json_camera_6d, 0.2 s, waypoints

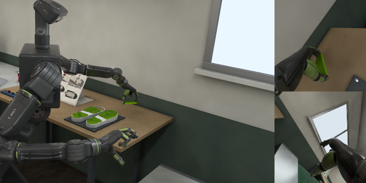R -36 224 1142, 74 54 40, 40 -83 39, 96, tips 15 -11 123, 24 102 125, 7 104 125, -10 40 66, -22 39 60. L -50 70 1979, -9 95 30, -88 7 -47, 77, tips 14 -2 125, 24 -96 125, 6 -92 126, -10 -42 56, -22 -42 51. Base. Camera 1545, 9 -95 -30
{"right": {"position": [-0.036, 0.224, 1.142], "rotation": [-0.539, 0.130, 0.832, 0.398, -0.831, 0.388], "gripper": 0.096, "thumb": [0.015, -0.011, 0.123], "index": [0.024, 0.102, 0.125], "middle": [0.007, 0.104, 0.125], "ring": [-0.010, 0.040, 0.066], "little": [-0.022, 0.039, 0.060]}, "left": {"position": [-0.050, 0.070, 1.979], "rotation": [0.471, 0.308, -0.826, -0.878, 0.069, -0.474], "gripper": 0.077, "thumb": [0.014, -0.002, 0.125], "index": [0.024, -0.096, 0.125], "middle": [0.006, -0.092, 0.126], "ring": [-0.010, -0.042, 0.056], "little": [-0.022, -0.042, 0.051]}, "base": [0.000, 0.000, 0.000]}

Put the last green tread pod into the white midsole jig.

{"right": {"position": [-0.036, 0.224, 1.142], "rotation": [-0.539, 0.129, 0.832, 0.398, -0.831, 0.388], "gripper": 0.096, "thumb": [0.015, -0.011, 0.123], "index": [0.024, 0.103, 0.125], "middle": [0.006, 0.105, 0.125], "ring": [-0.010, 0.040, 0.066], "little": [-0.021, 0.040, 0.059]}, "left": {"position": [-0.104, 0.065, 1.963], "rotation": [0.168, 0.311, -0.936, -0.982, -0.035, -0.188], "gripper": 0.062, "thumb": [0.016, -0.019, 0.125], "index": [0.023, -0.084, 0.126], "middle": [0.006, -0.086, 0.125], "ring": [-0.010, -0.042, 0.056], "little": [-0.022, -0.042, 0.051]}, "base": [0.000, 0.000, 0.000]}
